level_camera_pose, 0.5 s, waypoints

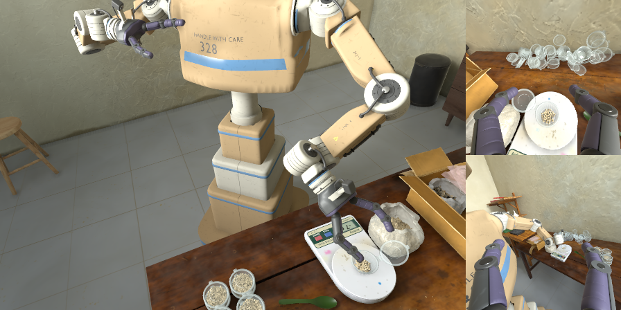R -204 245 779, 88 7 -47, -47 22 -85, 126, tips 0 -74 146, 0 74 147. L 246 584 363, 56 48 -68, -80 10 -59, 86, tips 0 51 146, 0 -51 146. Camera 1458, -7 65 76, 99 10 0
R449561445588507453453522415126t500500500i500500500 L561646341556548432420510441086t500500500i500500500

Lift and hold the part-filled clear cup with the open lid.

L558663345569554452442501418086
